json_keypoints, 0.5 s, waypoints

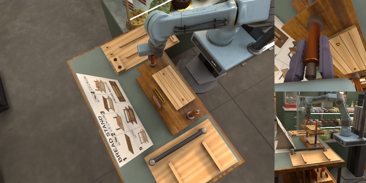R 573 34 242, 0 0 -100, -95 32 0, 21. Base. Camera 798 332 853, -11 -30 -95, -87 48 -5
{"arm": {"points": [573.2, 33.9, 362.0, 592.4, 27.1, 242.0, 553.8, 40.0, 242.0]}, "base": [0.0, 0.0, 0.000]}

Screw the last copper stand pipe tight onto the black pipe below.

{"arm": {"points": [576.1, 36.6, 361.1, 583.7, 30.0, 241.1, 568.1, 42.8, 241.1]}, "base": [0.1, 0.0, 0.000]}
